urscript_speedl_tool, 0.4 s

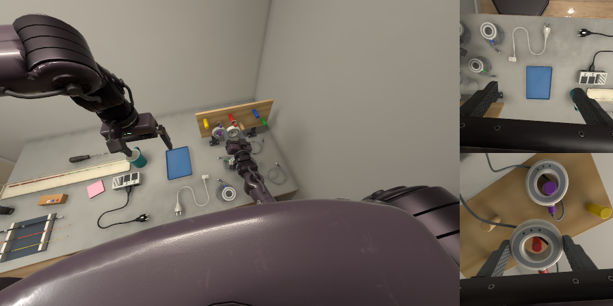R 17 600 458, -26 9 96, -88 -42 -20, 74. L -244 396 243, 0 100 0, -98 0 -21, 110. Camera 1639, 0 87 50, 100 0 0

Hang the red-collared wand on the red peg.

speedl(in_tool([-0.039, 0.012, 0.060, 0.01, -0.02, 0.00]), a=5) # right
rq_move(106) # right
speedl(in_tool([0.000, 0.000, 0.000, 0.00, 0.00, 0.00]), a=5) # left
rq_move(0) # left
